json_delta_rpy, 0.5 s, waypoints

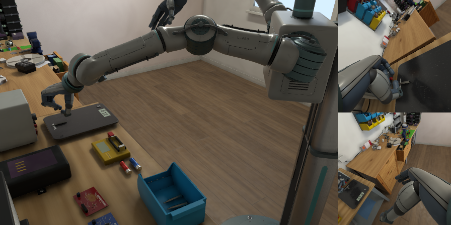R 534 -82 1162, 19 66 -73, 76 -57 -32, 93, tips 15 -10 122, 21 103 119, 4 105 123, -13 105 119, -28 101 98. L 793 288 940, 21 12 -97, -93 34 -16, 4, tips 17 -31 104, 18 -65 105, 6 -36 87, -8 -31 78, -18 -32 70. Camera 268 1044 1407, 18 -86 -48, -98 -20 0

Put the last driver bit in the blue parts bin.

{"right": {"position": {"x": 0.0, "y": -0.2, "z": 0.0}}, "left": {"position": {"x": -3.7, "y": 0.6, "z": -48.4}, "rotation": {"roll": 0.0, "pitch": 8.1, "yaw": 0.3}, "thumb": {"thumb_x": -0.1, "thumb_y": 0.2, "thumb_z": 0.0}, "index": {"index_x": -0.5, "index_y": 0.2, "index_z": -0.2}, "middle": {"middle_x": -0.2, "middle_y": -0.4, "middle_z": -0.4}, "ring": {"ring_x": 0.0, "ring_y": 0.1, "ring_z": -0.3}, "little": {"little_x": 0.2, "little_y": -0.2, "little_z": 0.5}}}
